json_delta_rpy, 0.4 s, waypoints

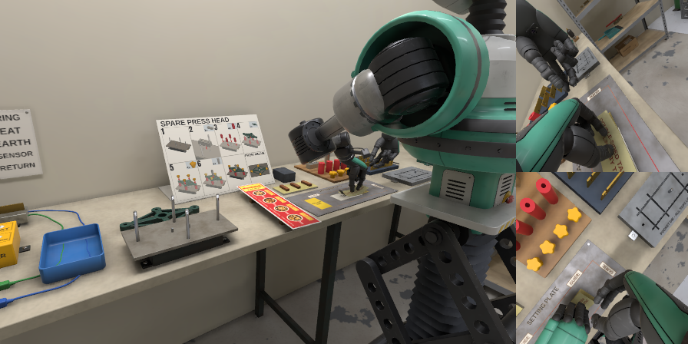R 411 -295 117, 0 76 -65, 1 -65 -76, 14, tips 15 32 124, 24 61 125, 6 61 126, -10 40 66, -21 40 59. L 413 -216 25, 1 -4 -100, 0 100 -4, 8, tips 15 -28 126, 16 -58 125, 6 -44 74, -10 -40 66, -21 -39 60. Base. Camera -265 705 424, 78 -54 -31, -56 -83 3

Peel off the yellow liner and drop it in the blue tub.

{"right": {"position": {"x": 1.5, "y": -1.5, "z": -1.0}, "rotation": {"roll": 0.1, "pitch": 0.1, "yaw": 0.0}, "thumb": {"thumb_x": -0.7, "thumb_y": -0.2, "thumb_z": 0.0}, "index": {"index_x": 0.0, "index_y": 0.1, "index_z": 0.0}, "middle": {"middle_x": 0.4, "middle_y": 0.7, "middle_z": -0.5}, "ring": {"ring_x": 0.0, "ring_y": 0.1, "ring_z": 0.2}, "little": {"little_x": 0.2, "little_y": 0.0, "little_z": 0.0}}, "left": {"position": {"x": 0.2, "y": -1.7, "z": -7.2}, "rotation": {"roll": -0.1, "pitch": 0.1, "yaw": 0.0}, "grip": 0.17, "thumb": {"thumb_x": 0.9, "thumb_y": -1.4, "thumb_z": -1.7}, "index": {"index_x": -2.1, "index_y": -21.5, "index_z": 1.1}, "middle": {"middle_x": -0.1, "middle_y": 0.0, "middle_z": -0.2}, "ring": {"ring_x": 0.0, "ring_y": 0.1, "ring_z": -0.3}, "little": {"little_x": 0.2, "little_y": 0.0, "little_z": -0.3}}, "base": {"forward": 0.0, "left": -0.1, "turn_left": 0.0}}
